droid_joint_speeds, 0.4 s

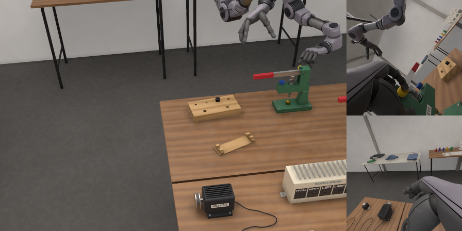R joints 60 0 81 136 103 -82, 720 -307 553, 69 -13 -71, -27 -96 -9, 96, tips 15 -12 123, 26 105 124, 5 106 125, -16 106 122, -40 102 103. L joints 21 9 76 86 -81 -98, 543 105 206, 32 -61 -72, 5 77 -63, 23, tips 15 -20 124, 23 -73 125, 5 -43 74, -11 -40 66, -27 -38 59. Torso joints 628. Base. Camera 1950 -1148 1330, -73 28 -62, 38 92 -4

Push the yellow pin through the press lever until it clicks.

[-0.03, 0.00, 0.04, -0.01, 0.02, -0.01, 0.00, 0.000, 0.000, 0.000, 0.000, 0.000, 0.000, 0.000, 0.000, 0.000, 0.000, 0.000, 0.000, 0.000, 0.000, 0.000, -0.32, 0.13, 0.46, 0.11, 0.03, 0.15, 0.76, 0.000, 0.000, 0.000, 0.000, 0.000, 0.000, 0.000, 0.000, 0.000, 0.000, 0.000, 0.000, 0.000, 0.000, 0.000, 0.000, 0.001, 0.000, -0.002]
